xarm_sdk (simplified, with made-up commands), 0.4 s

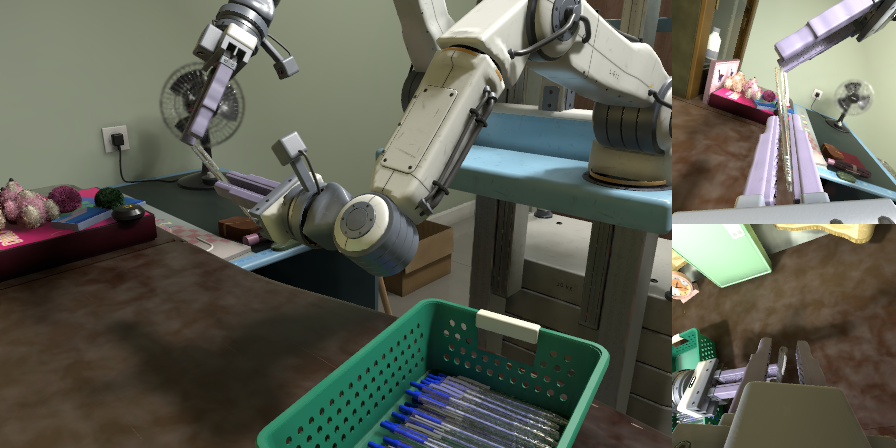R 823 -148 273, 63 19 -75, -16 -92 -37, 26. L 804 -106 209, 3 -100 3, -90 -1 44, 10. Camera 1161 473 387, -64 -69 -33, -73 69 -2
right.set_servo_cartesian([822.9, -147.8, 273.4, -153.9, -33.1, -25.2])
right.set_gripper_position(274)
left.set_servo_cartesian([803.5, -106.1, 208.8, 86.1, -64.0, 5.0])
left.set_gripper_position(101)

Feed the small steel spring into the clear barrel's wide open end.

right.set_servo_cartesian([772.5, -177.3, 303.1, -153.9, -33.1, -25.1])
right.set_gripper_position(354)
left.set_servo_cartesian([793.0, -98.8, 182.8, 111.0, -68.9, -24.3])
left.set_gripper_position(72)
